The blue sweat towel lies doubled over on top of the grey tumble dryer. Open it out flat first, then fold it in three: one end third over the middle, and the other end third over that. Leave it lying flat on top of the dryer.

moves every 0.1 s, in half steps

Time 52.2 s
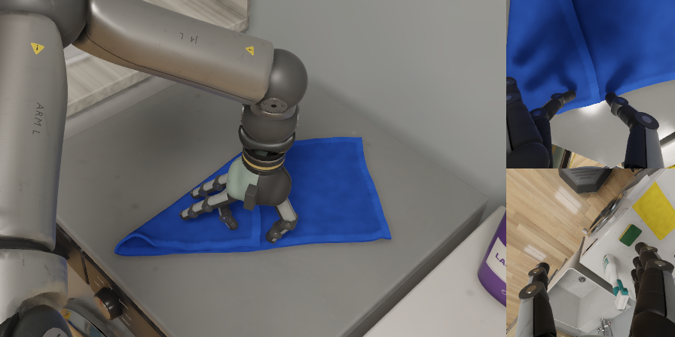C545 R577615258500600500499500600126t500425645i523574647m500574647r477574647e510553217 L510691413495600501596505472045t500532645i523397629m500469647r477398630e451583390

L498500496
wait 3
Lt500496500m500503500
Lt500495500m500505500
L498498498t500495500
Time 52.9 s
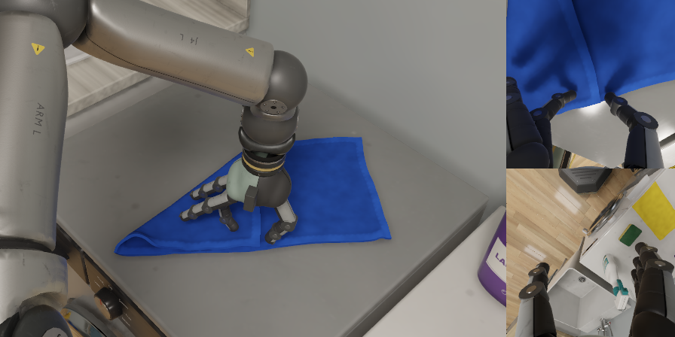C545 R577615258500600500499500600126t500425645i523574647m500574647r477574647e510553217 L510691413495600501596505472041t500530645i523397629m500471647r477398630e451583390

Lt500495500m500505500
Lt500495500m500505500
Lt500495500m500505500
Lt500495500m500505500
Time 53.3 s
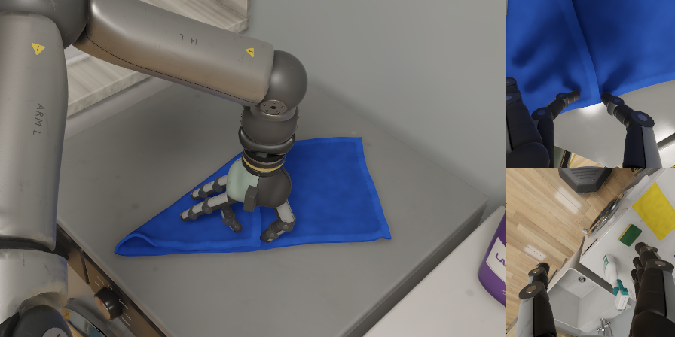C545 R577615258500600500499500600126t500425645i523574647m500574647r477574647e510553217 L510691413495600501596505472030t500525645i523397629m500477647r477398630e451583390

Lt500495500m500505500
Lt500495500m500505500
Lt500495500m500505500
Lt500495500m500505500
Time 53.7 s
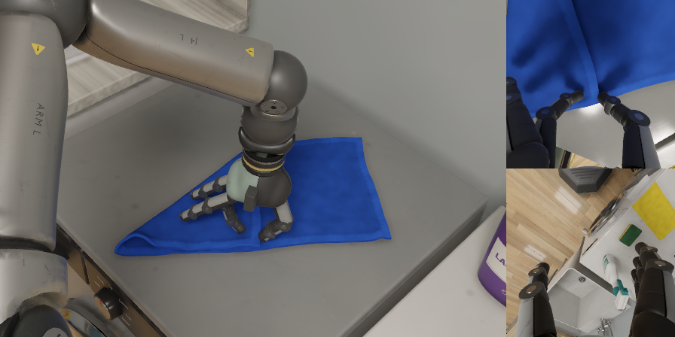C545 R577615258500600500499500600126t500425645i523574647m500574647r477574647e510553217 L510691413495600501596505472020t500520645i523397629m500482647r477398630e451583390

Lt500495500m500505500
Lt500495500m500505500
Lt500495500m500505500
Lt500495500m500505500
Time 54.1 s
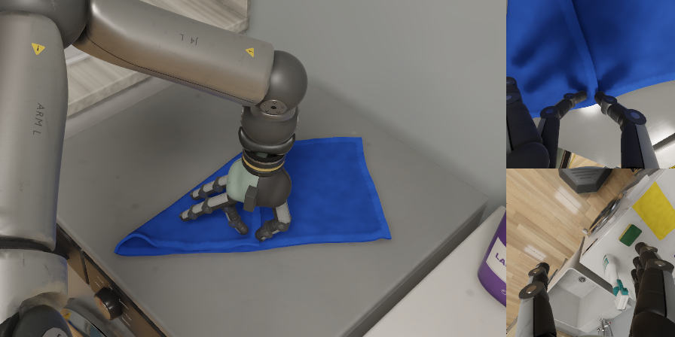C545 R577615258500600500499500600126t500425645i523574647m500574647r477574647e510553217 L510691413495600501596505472009t500514645i523397629m500488647r477398630e451583390

Lt500495500m500505500
Lt500495500m500506500
Lt500495500m500506500
Lt500495500m500506500
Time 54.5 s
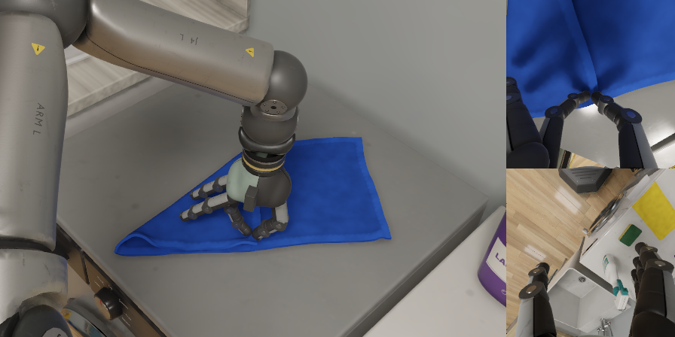C545 R577615258500600500499500600126t500425645i523574647m500574647r477574647e510553217 L510691413495600501596505472000t500509645i523397629m500493647r477398630e451583390

Lt500495500m500506500
Lt500494499m500506499
Lt500497499m500504498
Lt500492496i500502502m500514493r500502501
Lt500486493i500506505m500523488r500506505
Lt500482491m500528484r500506505
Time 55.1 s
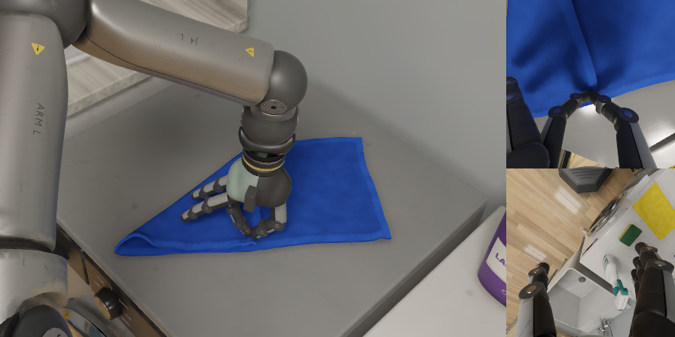C545 R577615258500600500499500600126t500425645i523574647m500574647r477574647e510553217 L510691413495600501596505472000t500507645i523399631m500495648r477400631e451583390

Li500506505r500506505
Li500506505r500506505
Li500506505r500507505
Li500507505r500507504
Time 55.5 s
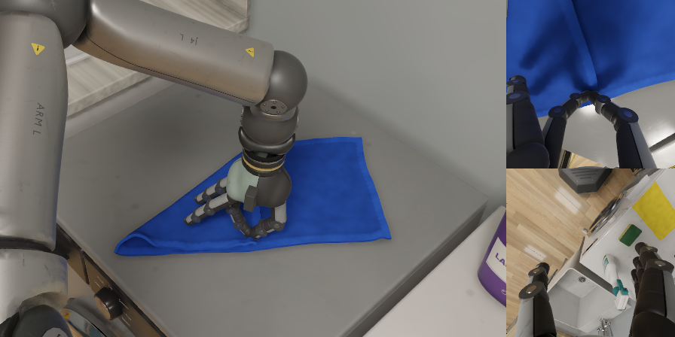C545 R577615258500600500499500600126t500425645i523574647m500574647r477574647e510553217 L510691413495600501596505472000t500506645i523406636m500495648r477407637e451583390

Lr500507504
Lr500507504
Li500503502r500507504
Li500503502r500507504
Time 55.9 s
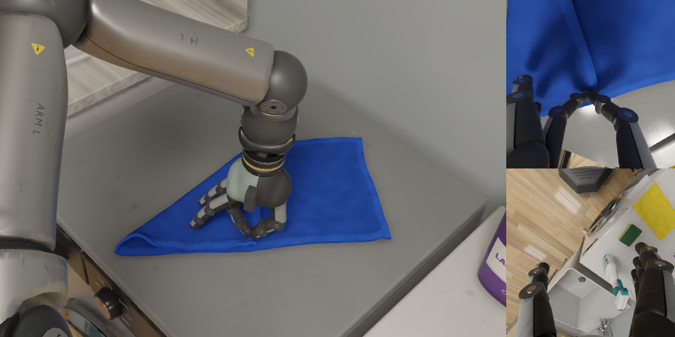C545 R577615258500600500499500600126t500425645i523574647m500574647r477574647e510553217 L510691413495600501596505472000t500506645i523411640m500495648r477415642e451583390

hold
Lr500504502
hold
hold
hold
Lr500501500
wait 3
L496494498
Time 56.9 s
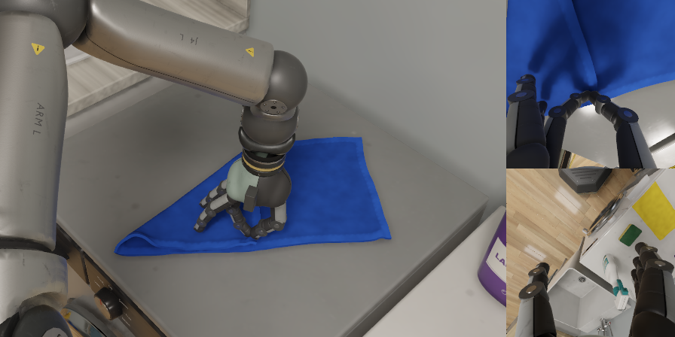C545 R577615258500600500499500600126t500425645i523574647m500574647r477574647e510553217 L510691413495600501596505472000t500506645i523414642m500495648r477422645e451583390

L494488500
L492478501
L492466501
L490462499
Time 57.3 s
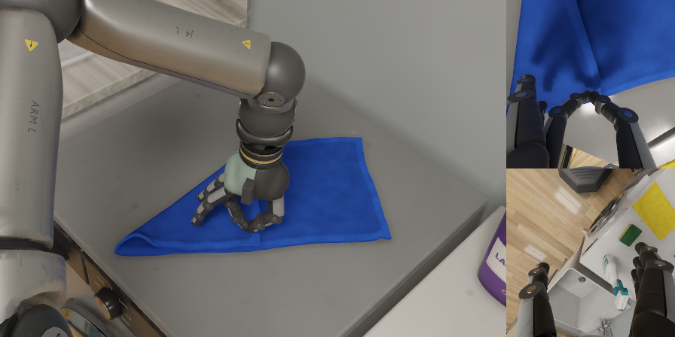C545 R577615258500600499499501600126t500425645i523574647m500574647r477574647e510553217 L509687413495600501596505472000t500506645i523414642m500495648r477422645e450580388

L486462501
L488470501
L494484500t500500499i500494496m500501499r500490495
Li500491493r500484491
